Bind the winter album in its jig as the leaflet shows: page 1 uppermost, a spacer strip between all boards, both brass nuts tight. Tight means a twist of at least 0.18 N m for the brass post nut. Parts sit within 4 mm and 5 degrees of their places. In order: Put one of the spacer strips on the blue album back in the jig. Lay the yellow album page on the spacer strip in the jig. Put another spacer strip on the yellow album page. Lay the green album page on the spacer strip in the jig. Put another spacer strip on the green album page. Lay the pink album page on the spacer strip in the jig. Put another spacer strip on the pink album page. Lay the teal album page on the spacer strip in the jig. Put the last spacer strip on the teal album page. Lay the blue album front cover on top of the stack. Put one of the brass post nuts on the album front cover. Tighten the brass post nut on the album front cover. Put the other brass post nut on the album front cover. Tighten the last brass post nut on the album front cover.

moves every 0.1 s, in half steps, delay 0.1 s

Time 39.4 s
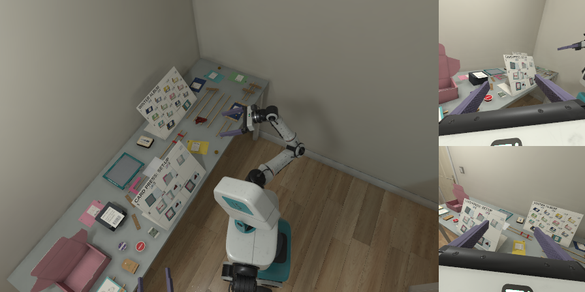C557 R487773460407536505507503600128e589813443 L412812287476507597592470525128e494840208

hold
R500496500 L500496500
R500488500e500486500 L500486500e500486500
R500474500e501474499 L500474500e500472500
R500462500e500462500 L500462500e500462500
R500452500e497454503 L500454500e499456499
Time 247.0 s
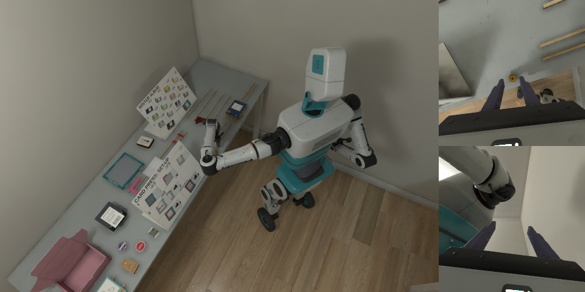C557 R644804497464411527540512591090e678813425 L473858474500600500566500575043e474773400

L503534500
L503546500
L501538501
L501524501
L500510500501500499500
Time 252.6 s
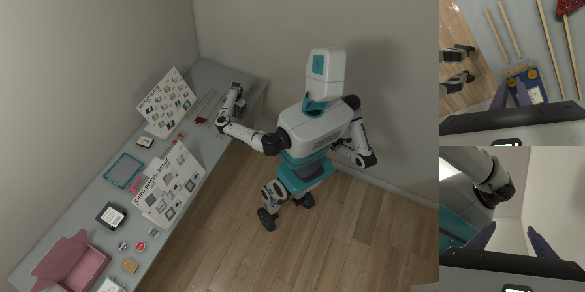C557 R644804497464411527540512591090e679813425 L509859543500600500442500581023e490787470

L499502501500616500500
L499502501500618500500
L499502501501618499500
L500502503501618499500
L501502501501618501500
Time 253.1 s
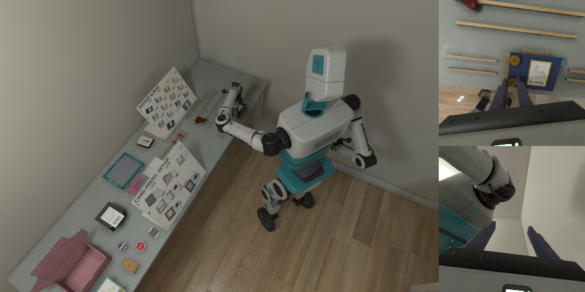C557 R644804497464411527540512591090e679813425 L508859543501600500536500593023e490785471

L501502501501618501500
L501502501501618499500
L501502501501618499500
L501502501500618500500
L501502501500618500500
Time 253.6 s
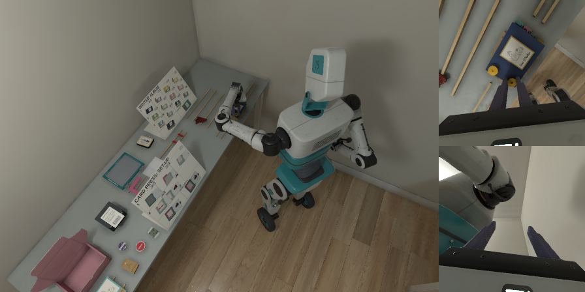C557 R644804497464411527540512591090e679813425 L509859543500600500600500498023e490783471

L501502501501618499500
L501502501501618499500
L501502501501618499500
L500502500501618499500
L500502500501618499500
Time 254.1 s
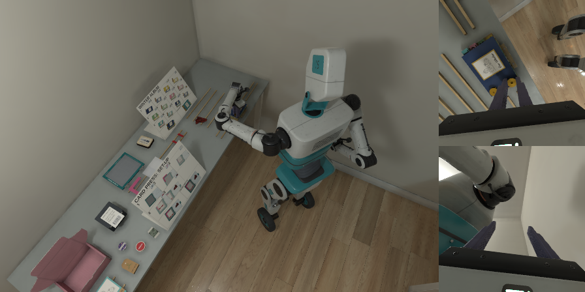C557 R644804497464411527540512591090e679813425 L509859543500600500552500415023e489782472

L500502500500618500500
L500502500500618500500
L500502500500618500500
L500502500501618499500
L500502500501616499500
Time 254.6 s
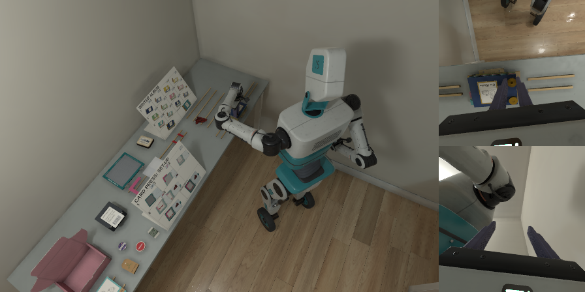C557 R644804497464411527540512591090e679813425 L509859543500600500437500422023e489780472

L500502500501606501500
L500502500501590501500
L500502500501554499500
hold
L500502500500504500500
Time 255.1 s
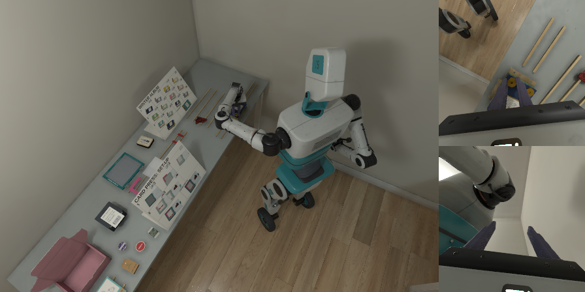C557 R644804497464411527540512591090e679813425 L509859543500600500401500485023e489779472

hold
hold
L500502500500498500512
hold
hold
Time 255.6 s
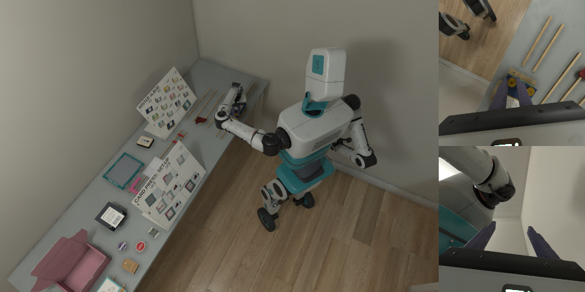C557 R644804497464411527540512591090e679813425 L509859543500600500401500487023e489779472

hold
L500500500500494500500
L500498500500466500500
L500496503500434500500
L499498501500408500500
